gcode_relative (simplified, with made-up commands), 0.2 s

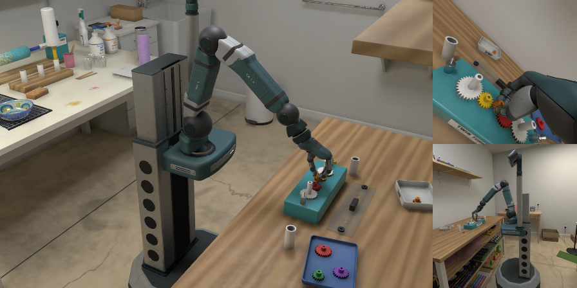R 544 -3 95, 5 0 -100, 100 -5 5, 5, tips 16 35 124, 24 56 125, 7 55 125. Base. Camera 862 -1313 925, -42 77 -48, 88 48 0

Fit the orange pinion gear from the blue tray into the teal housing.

G91 G1 X0.0 Y-0.1 Z-5.8 A0.0 B0.0 C0.0 S0.0
